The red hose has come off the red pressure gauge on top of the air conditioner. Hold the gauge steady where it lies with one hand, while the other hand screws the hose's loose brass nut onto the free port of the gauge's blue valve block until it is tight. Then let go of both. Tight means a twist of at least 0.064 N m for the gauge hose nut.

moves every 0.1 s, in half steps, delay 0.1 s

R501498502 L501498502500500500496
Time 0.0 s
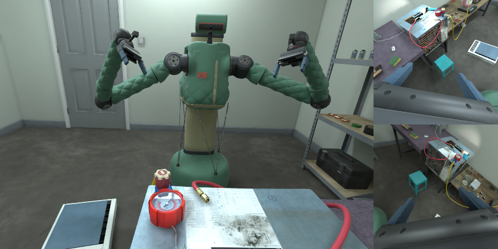C519 R444519491545562436449458424110e364581584 L615516484461567437438532572110e716560569

R504498489 L491500489500496500500
R509500467502504499500 L477504472500492503490
R516504440506506498500 L459510451501486504500
R522506420507506496500e512476439 L444514432499482506494
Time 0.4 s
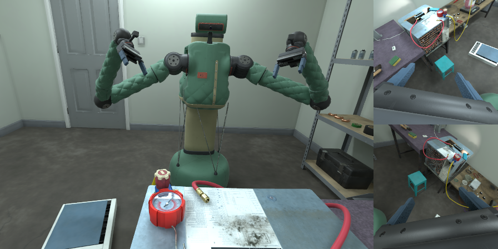C519 R445519487545562436448459425110e363580582 L612517481463567436436531570100e714561565

R524506410507508496500e523484424 L438514424499480506500
R527506410505508496497e533494421 L438514424499478506493
R527504410505508496500e541500417 L436514426498478507500
R526504412507510496500e546502418 L439514426498478507494
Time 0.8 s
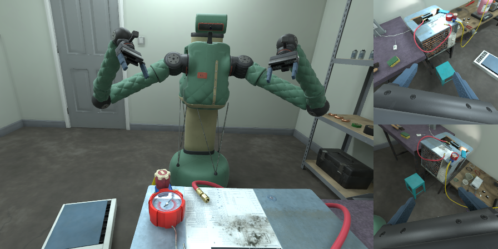C519 R450521465543565437443466426107e367575567 L597521462471566431423527558087e700566545

R528504412507510496500 L439514426499478506500
R530504408505508496500 L438516424501478507493
R527506407505508496500 L438516424499478508500
R529506406507508496497e560502422 L436516423498478507494
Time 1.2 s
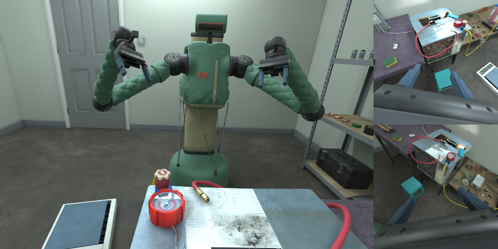C519 R456523444541567438437471428107e376574550 L583525445479565427414523545074e683568529

R530504408507508496500e563500425 L439514423499478506500
R529504409506510498500e561498432 L441514425499478506493
R527504410505510496500e560494435 L439512426498478507500e432486449
R527504410505508496500e562492436 L439516426499478508494e441472453
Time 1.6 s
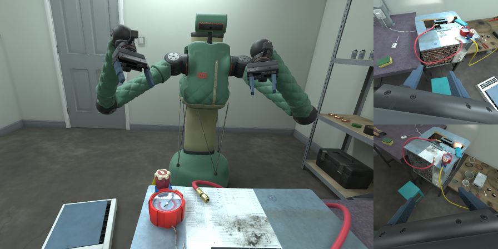C519 R461525426539570440432477430107e388573534 L570528429488565425407520531061e665569516

R527504410506508498497e563488438 L442514426501478507500e448458455
R529504409507510496500e566484438 L441516425499478506494e446450454
R530504408507510496500e567482440 L441516425499478506500e440450456
R529504409505508496500e568478441 L441516425499480508493e439446457
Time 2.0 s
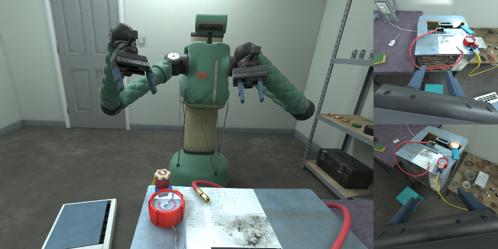C519 R467528402537572442427484434103e401569521 L554533410499565424402515513049e653560506

R529504409505508496500e568474444 L441514425499480508500e437436458
R527504410507510496497e571470444 L442514426499478506494e427438459
R527504410507510496500e574466445 L440514427501478507500e421430461
R530506408507510496500e578460446 L438514424499478508500e413432463
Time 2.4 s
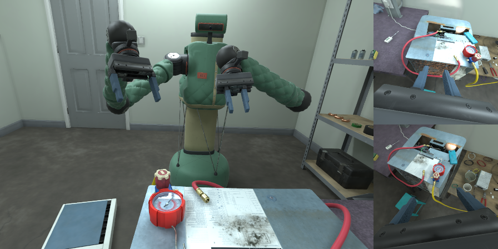C519 R472530382535575444422490438100e414563509 L540538393509565424401510497036e639546497

R530504408506510498500e582454448 L439512423499478508500e401436468
R530504408505508496500e585448449 L441516425501478507500e387450473
R529504409505508496500e589440450 L442516426501480507500e379452475
R527504410506510498500 L440516427501480507500e369458486
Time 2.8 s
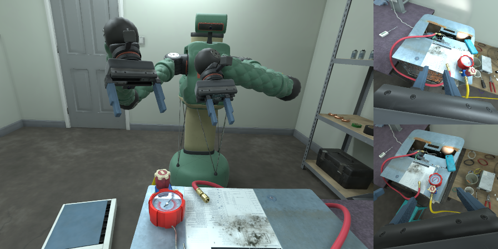C519 R478532361534577446419495442100e429553498 L526542376518566427402505480036e620530490

R528502420506508498500 L447510435498482507500e367462490
R523502437503506497500 L457510448499484506500e375472499
R517500455502506499500 L472504463499488506500e396492503
R511498470 L478502477500492503500
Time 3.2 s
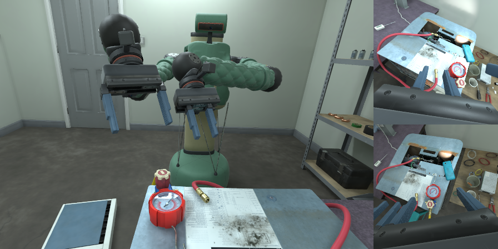C519 R483533344533579448416499446100e445538490 L515545362526567430406501467036e595520488

R509496485500502500500 L493502488
L497498497
R503496503
hold
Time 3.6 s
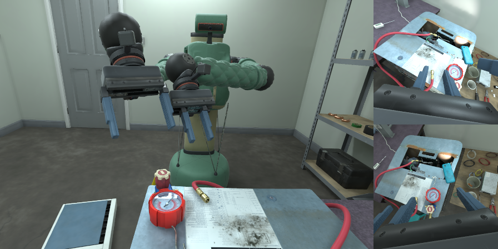C519 R484534340532579448415500448100e451532488 L513546359527567431406501465036e586519488

hold
hold
hold
L505494506
hold
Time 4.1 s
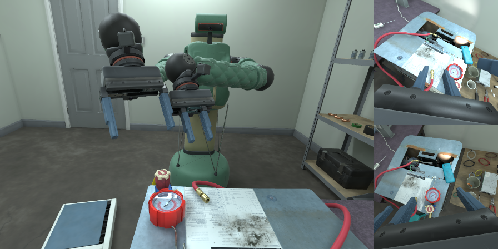C519 R484534340532579447415500448100e451533488 L512546359527567431406501465036e586520488

hold
hold
R499510506 L500518503498498501492
R498526507 L500544503498496501500
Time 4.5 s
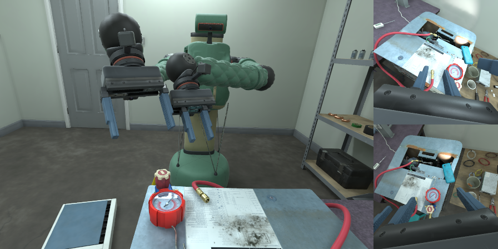C519 R484534340532579447415500448100e451533488 L513546359527567431407501465036e587520488

R498544507 L497568503501492502500e457528507
R499556508 L496578501501492502500e448528506
R499562511500502500500 L497580500498492501500e447538508
R500560513 L500584497498492501500
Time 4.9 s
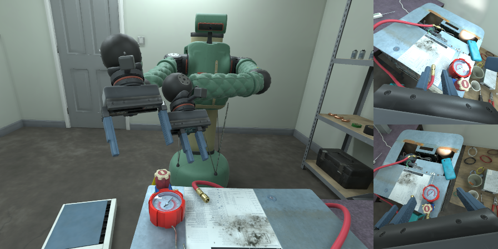C519 R483545341532579447415500448100e449540490 L511562359530567432409500460028e584524489

R502548509 L508570488500494500500
R501536507 L512550480500496500500
R501526507 L513534481
R499516506 L510520487
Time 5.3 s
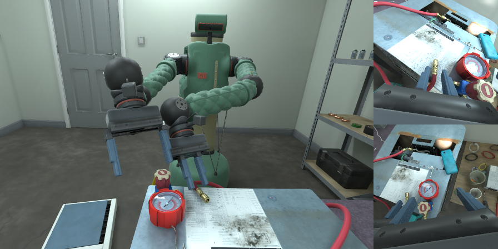C519 R483556343532579447414500448100e446548492 L513577355533567433410500456028e577531490

L509508492
L509502498
R503496503
L506500501
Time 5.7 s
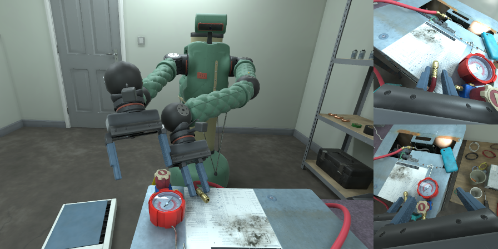C519 R482558343532579447414500448100e446550492 L514579353533567433410500456028e574532491

hold
L503500503
hold
hold
R501494504
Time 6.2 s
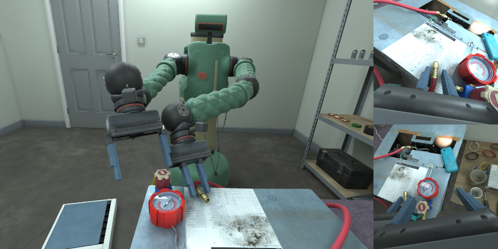C519 R483558343532579447414500448100e446550492 L514579353533567433410500455028e573532491

R502490506
hold
hold
L503500503498500501472
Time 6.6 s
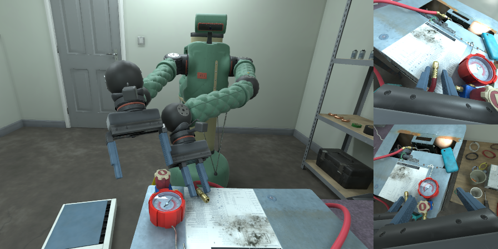C519 R483557343532579447414500448100e446550492 L514579353533567433410500455028e573532491

hold
L503500503501502502500
hold
L503500503
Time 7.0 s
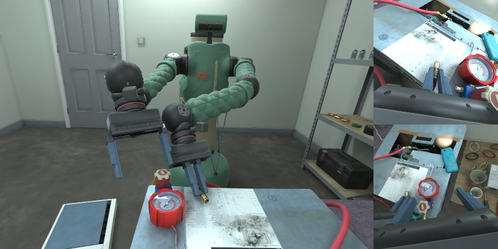C519 R483557343532579447414500448100e446550492 L514579353533567433410500456012e573532491

hold
R503496503
L501496504500502500500
L499490506500506500500
L501484507500516497500
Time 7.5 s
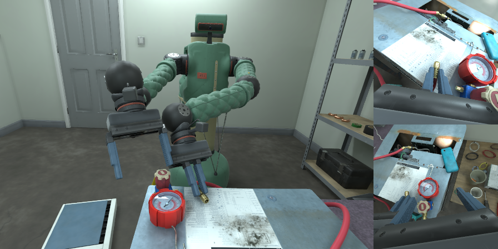C519 R483558343532579447414500448100e446550492 L514579353532567433410500456012e574532491

L505480512502528493500
L506480513504536489500
L503484510504536489500
L500486510502536490500
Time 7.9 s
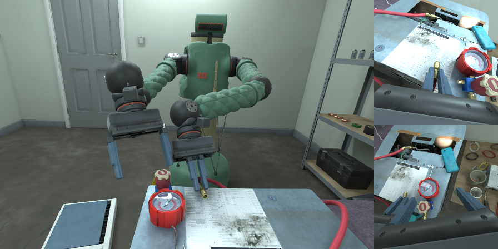C519 R483557343532579447414500448100e445550492 L515576354521567429403507477012e586532489

L500490513502536490500
R501496502 L500492513504536489500
L499494511505536491500
L499494508502536490500
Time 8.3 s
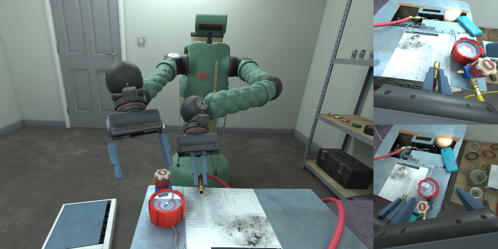C519 R483558343532579447414500448100e445550492 L514575356509567426401514501012e598531488

R501496504 L499494508502536490500
L498494510504536489500
L498496510504536489500
L498496507504536489500
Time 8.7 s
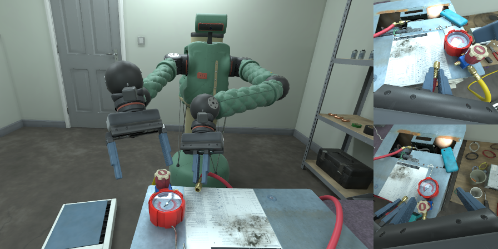C519 R483558343532579447414500448100e445550493 L513575358494569428406521528012e606530488

L497496505504538492500
R508498501501502502500 L497496505502538490500
R517504499504508502497 L497498505504536489500
R529510494507512502500 L495498504504536489500
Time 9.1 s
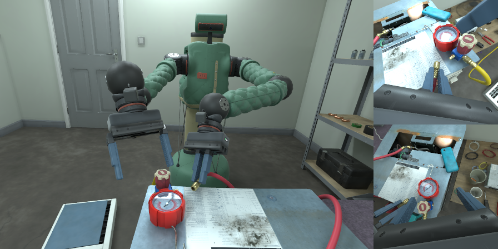C519 R484558343531579448414500450100e446550492 L512575358479572434422528556012e610530489

R535514492508516504500 L494498502502536490500
R539518491509518505500 L494496499502536490500
R536526491509518505496 L494496499504536489500
R528530487505512503500 L494496499504536489500
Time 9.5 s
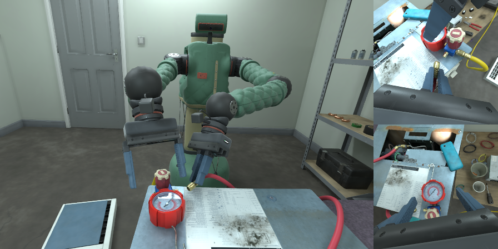C519 R491563340522584450408501461093e454546490 L510575358468576444442531575012e608531489

R520536486 L492496499502536490500
R515534490 L492494496502538490500
R509528495 L493494495503538487500
R506516498 L493494498501532489500
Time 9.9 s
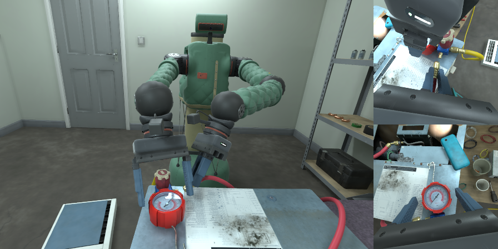C519 R495571337520585451407500464093e461544488 L508575357460581457468532589012e601531488

R503510500 L494492499499524493500
R504502502 L501494502500516497500
hold
hold
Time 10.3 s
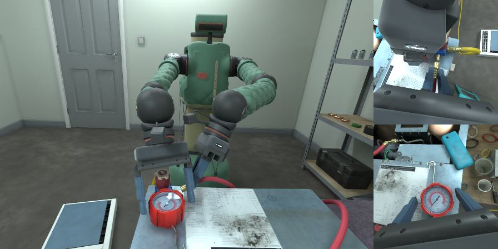C519 R496574335520585451407500464093e464544488 L507575356458583464483532593012e591529488

R501494507500502500460
R501494507500502500460
R499496506500500500460
R501496504500500500460
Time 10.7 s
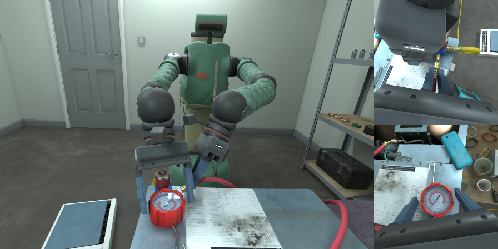C519 R496574336519585450407500465079e464544488 L507575356458583464483532593012e591529488

R502494506500500500460
R502494506500500500490
R502494506500500500490
R502494506500500500490 L502492506
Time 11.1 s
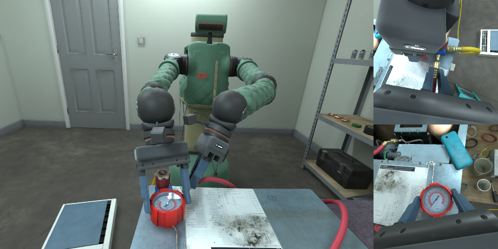C519 R495574336519585450407500464075e464544488 L507575356458583464483532593012e591529488

hold
hold
hold
hold
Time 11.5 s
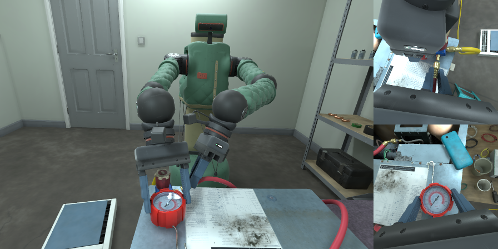C519 R496574336519585451407500464075e464543488 L507575356458583464483532593012e591529488

hold
hold
hold
hold
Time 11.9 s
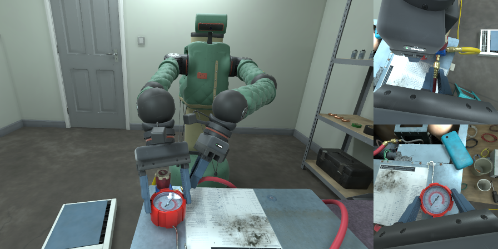C519 R496574336519585451407500464075e464543488 L507575356458583464483532593012e591529488

hold
hold
hold
hold
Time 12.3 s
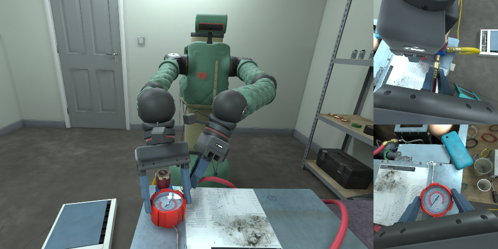C519 R496574336519585451407500464075e464543488 L507575356458583464483532593012e591529488

hold
hold
hold
hold
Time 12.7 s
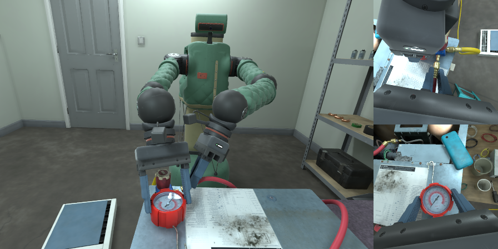C519 R496574335519585451407500465075e464543488 L507575356458583464483532593012e591529488

hold
hold
hold
hold
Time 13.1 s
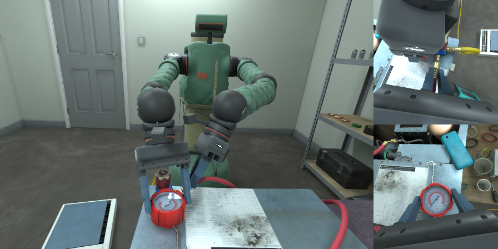C519 R496574335519585451407500465075e464543488 L507575356458583464483532593012e591529488

hold
hold
hold
hold
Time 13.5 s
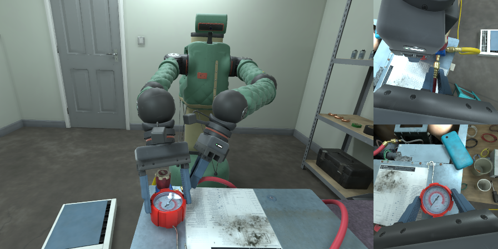C519 R496574335519585450407500465075e464543488 L507575356458583464483532593012e591529488

hold
hold
hold
hold
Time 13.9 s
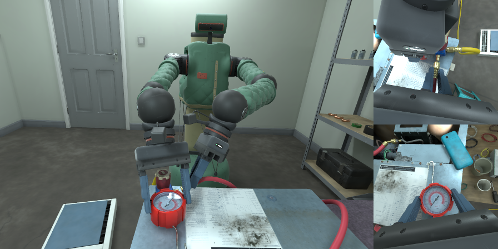C519 R496574335519585450407500465075e464543488 L507575356458583464483532593012e591529488

hold
hold
hold
hold
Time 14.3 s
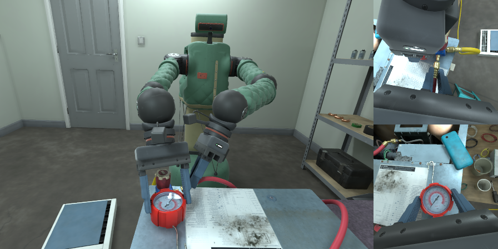C519 R496574335519585451407500464075e464543488 L507575356458583464483532593012e591529488

hold
hold
hold
hold
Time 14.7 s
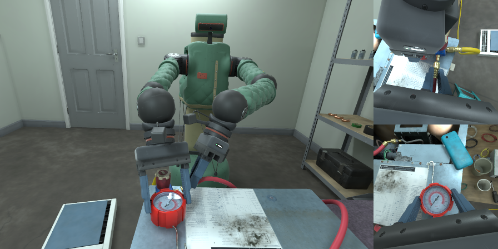C519 R496574335519585451406500465075e464544488 L507575356458583464483532593012e591529488

hold
hold
hold
hold
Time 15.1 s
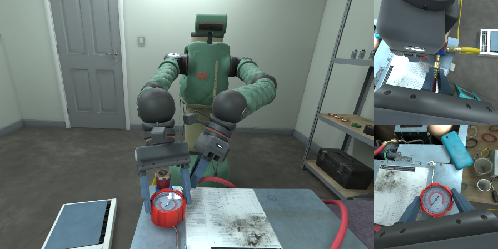C519 R496574335519585451407500465075e464544488 L507575356458583464483532593012e591529488

hold
hold
hold
hold
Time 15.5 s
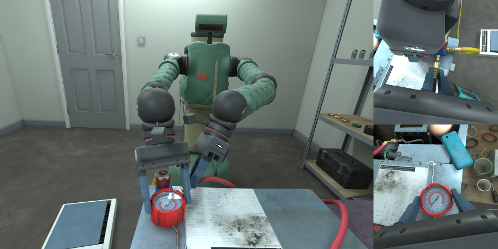C519 R496574335519585451407500464075e464543488 L507575356458583464483532593012e591529488

hold
hold
hold
hold
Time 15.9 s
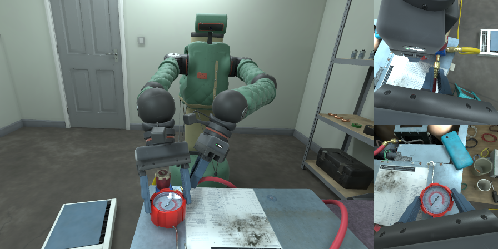C519 R496574335519585451407500465075e464543488 L507575356458583464483532593012e591529488

hold
hold
hold
hold
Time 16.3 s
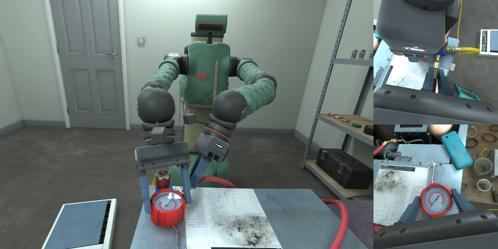C519 R496574335519585451407500465075e464543488 L507575356458583464483532593012e591529488

L499496506499502498500
L497496505499502496500
hold
R499494506 L497494505
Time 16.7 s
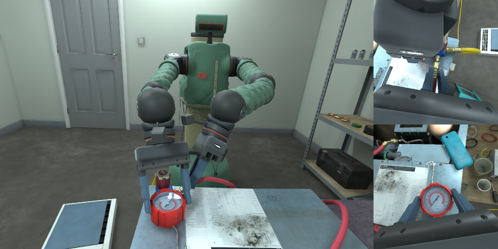C519 R496574335519585450407500465075e464544488 L506575356460584464484532593012e589529488

hold
L499496506
hold
L501498504
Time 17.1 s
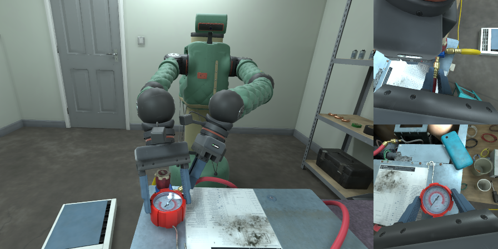C519 R496574335519585451407500464075e464543488 L506575355460584464484532593012e588528489

hold
L502500506
hold
L502502506
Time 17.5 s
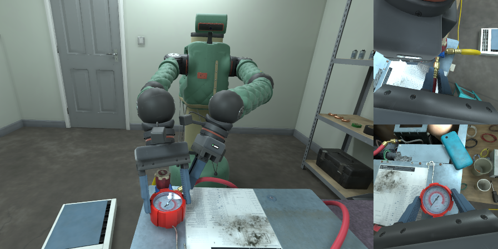C519 R496574335519585451406500465075e464543488 L506575355459584464484533593012e587529489

hold
hold
L502504506500500510500
L502506506502498522500
